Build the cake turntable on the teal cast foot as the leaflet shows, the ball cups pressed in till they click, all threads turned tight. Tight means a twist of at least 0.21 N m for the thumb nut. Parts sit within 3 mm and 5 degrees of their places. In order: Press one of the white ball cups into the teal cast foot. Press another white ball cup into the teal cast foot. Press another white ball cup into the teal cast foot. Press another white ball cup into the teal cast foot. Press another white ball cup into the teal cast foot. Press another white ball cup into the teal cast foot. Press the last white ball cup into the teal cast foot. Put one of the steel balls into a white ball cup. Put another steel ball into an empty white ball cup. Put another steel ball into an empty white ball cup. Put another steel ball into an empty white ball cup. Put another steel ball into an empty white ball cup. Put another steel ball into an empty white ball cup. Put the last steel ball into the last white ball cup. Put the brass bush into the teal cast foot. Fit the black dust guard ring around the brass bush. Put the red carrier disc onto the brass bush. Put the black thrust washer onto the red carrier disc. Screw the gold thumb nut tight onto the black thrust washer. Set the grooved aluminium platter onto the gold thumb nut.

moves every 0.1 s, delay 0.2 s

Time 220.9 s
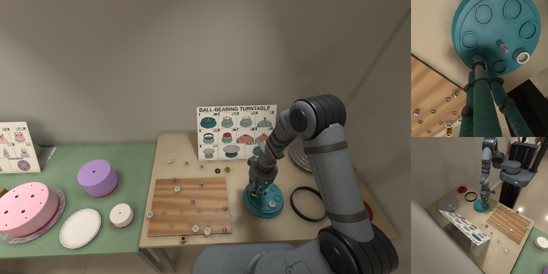C547 R558703354500600500600500504023e564574333

R500509501
R500506501
R500504500501500500500
R500503499
R500504499
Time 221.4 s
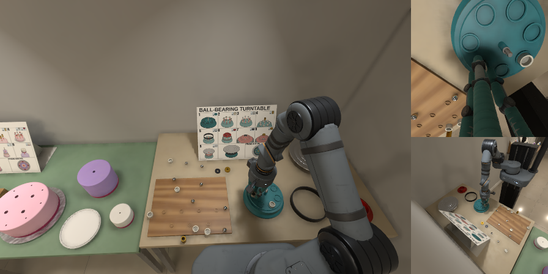C547 R558707354500600500600500504023e563577335

R500507500
R500509500
R500510500
R500511500
R500510500
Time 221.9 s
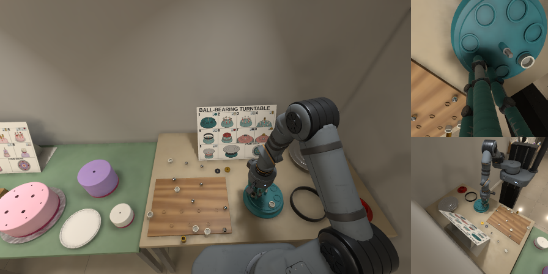C547 R558707355500600501600500504023e563578336

R500505500
R500500500
R500499500
hold
hold
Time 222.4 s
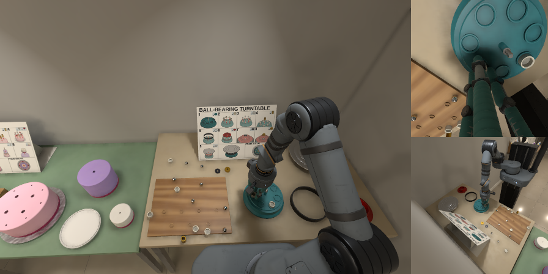C547 R558707354500600500600500504023e563577335

R500499500500500500512
hold
hold
hold
hold
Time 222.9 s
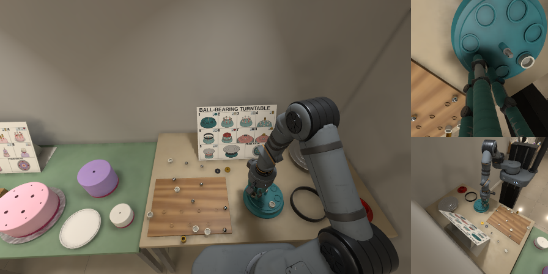C547 R558707354500600501600500504029e563577335

hold
R499493499
R497481498
R488478492499500500505
R475485482
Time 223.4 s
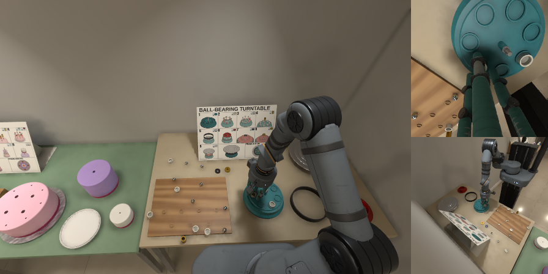C547 R557703354500600501600500504035e563574333

R465494475500500500500
R461501473
R461504472e470501483
R461505471
R461505471
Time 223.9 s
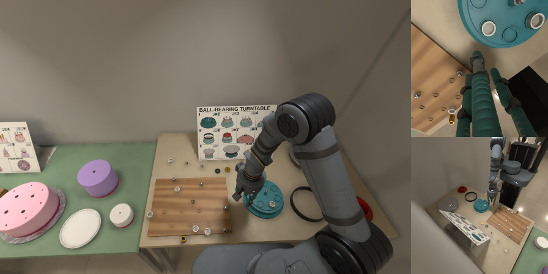C547 R542700343500600501600500504040e553570327

R460505472
R460505472
R460505472
R462505472
R466506475
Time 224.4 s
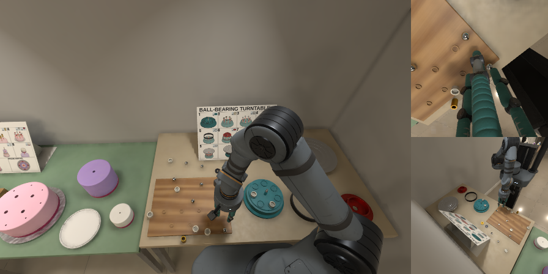C547 R521702327501600501600499504040e536571317

R473508480
R481510486
R488508492
R495504497
hold
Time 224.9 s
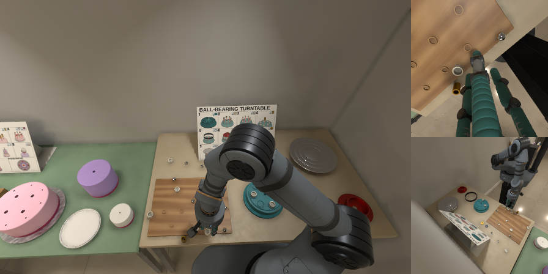C547 R506706316501600501600499504040e522576309

hold
hold
R500509501
R499517502
R499520502
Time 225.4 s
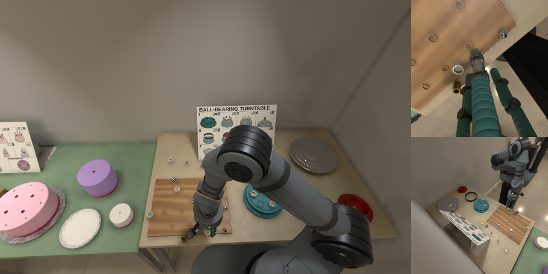C547 R505707316500600500600500504040e522576309

R499518501
R500514500
R501510500
R500505500
hold
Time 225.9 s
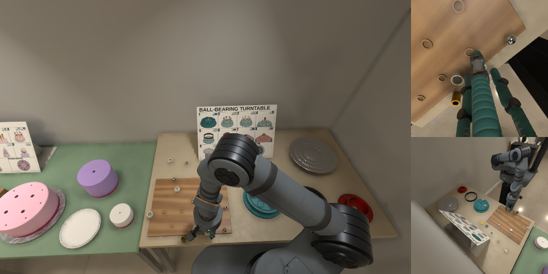C547 R505716317500600500600500504040e518584311

hold
R500500500
R500500500500500500474
hold
hold
hold
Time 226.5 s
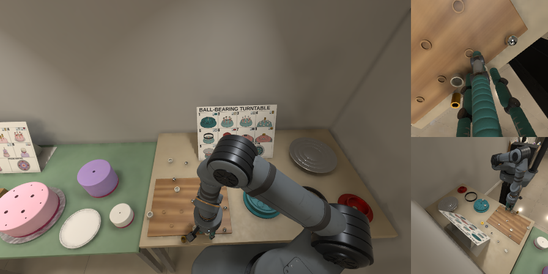C547 R505717317500600500600500504035e517586311

hold
hold
hold
hold
R501486502
R503472506
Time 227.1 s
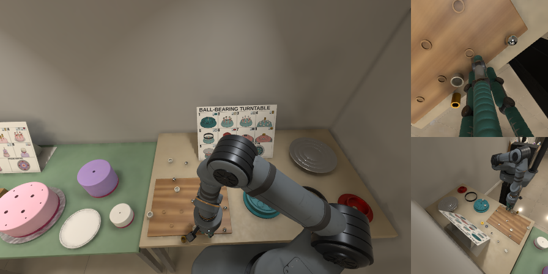C547 R505717317500600500600500504023e517586311

R509467518
R516470531
R527478536
R538485533
R546490526
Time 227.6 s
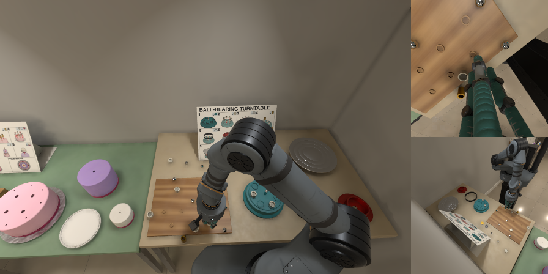C547 R509704324499600500600501504023e526575315

R550493519
R552496515
R553497513
R553497511
R553498509
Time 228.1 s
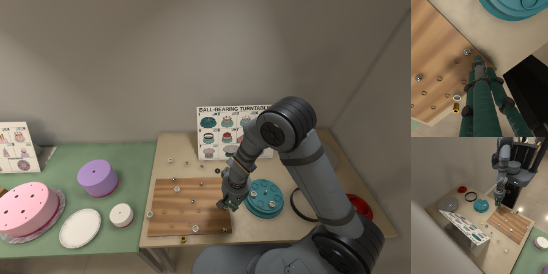C547 R535699338499600500600501504023e549569324

R550501509
R544505508
R531510506
R519514504
R508510502e506510502
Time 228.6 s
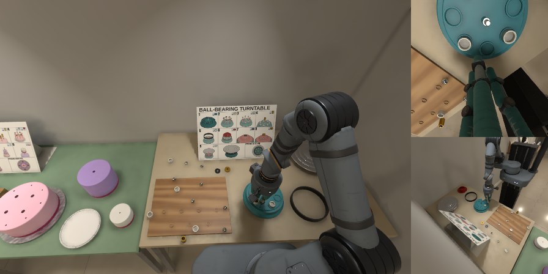C547 R561700343499600500600501504023e567570328

R502503501500500500500
R500500499
hold
hold
R499504500
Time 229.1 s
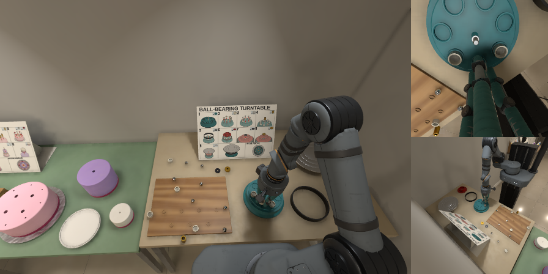C547 R565702344500600500600500504023e568572329

R500508500
R500508501
R500506500
R500504500
R500503500
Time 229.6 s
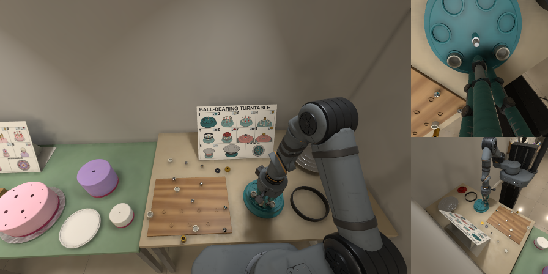C547 R564705344500600500600500504023e568574330

R500504500
R500506500
R500508500
R500510500
hold
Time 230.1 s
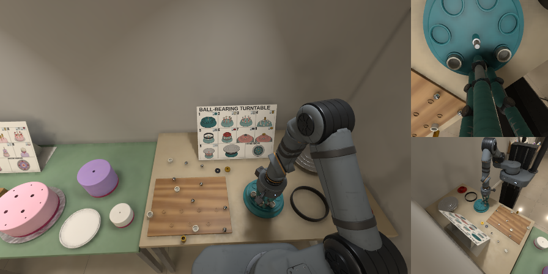C547 R564707344500600500600500504023e568575331

hold
R500504500
R500499500
R500498500
hold
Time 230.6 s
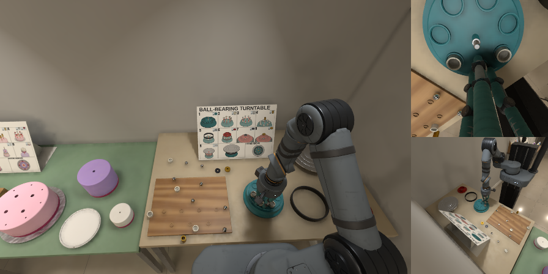C547 R565707344500600500600500504023e568575332

hold
R500500500
hold
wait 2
R500500499500500500512
hold
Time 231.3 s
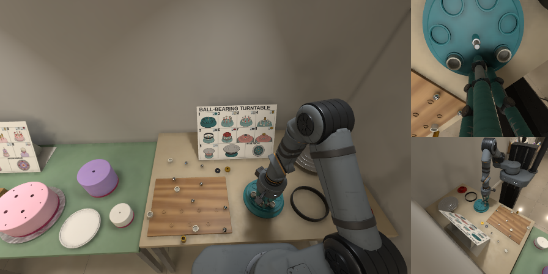C547 R565707344500600500600500504023e568575331

R500500500
hold
R499495500
R497482500
R489475498499500500505
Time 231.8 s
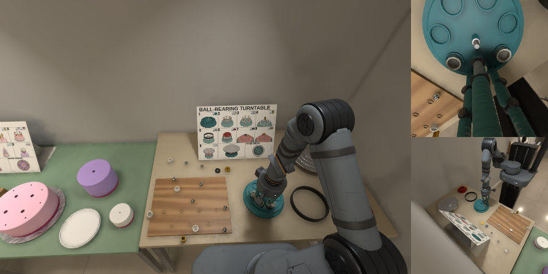C547 R564707344500600500600500504035e568575331

R473480496
R459490494
R451497493
R450501492
R451502491500500500500e464503493
